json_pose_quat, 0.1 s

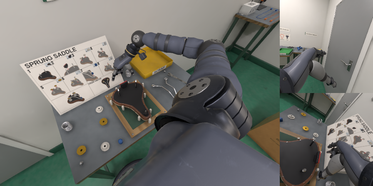R 481 -364 922, -3 3 -100, 49 87 1, 72, tips 15 -12 123, 15 106 123, 6 44 74, -10 40 66, -22 39 60. L 503 359 1205, 86 7 -50, -17 -89 -42, 96, tips 15 12 123, 21 -106 124, 4 -106 125, -13 -107 122, -28 -104 102. Base. Head -50 53. Camera 97 -57 1417, 38 -46 -80, -77 -64 0
{"right": {"position": [0.481, -0.364, 0.922], "rotation": [0.017, -0.253, -0.967, -0.009], "gripper": 0.072, "thumb": [0.015, -0.012, 0.123], "index": [0.015, 0.106, 0.123], "middle": [0.006, 0.044, 0.074], "ring": [-0.010, 0.040, 0.066], "little": [-0.022, 0.039, 0.060]}, "left": {"position": [0.503, 0.359, 1.205], "rotation": [0.147, -0.846, 0.182, -0.479], "gripper": 0.096, "thumb": [0.015, 0.012, 0.123], "index": [0.021, -0.106, 0.124], "middle": [0.004, -0.106, 0.125], "ring": [-0.013, -0.107, 0.122], "little": [-0.028, -0.104, 0.102]}, "base": [0.000, 0.000, 0.000], "head": [-0.873, 0.934]}

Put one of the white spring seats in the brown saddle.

{"right": {"position": [0.482, -0.361, 0.921], "rotation": [0.020, -0.270, -0.963, -0.012], "gripper": 0.068, "thumb": [0.015, -0.006, 0.123], "index": [0.015, 0.098, 0.124], "little": [-0.021, 0.039, 0.060]}, "left": {"position": [0.503, 0.360, 1.205]}, "head": [-0.871, 0.934]}
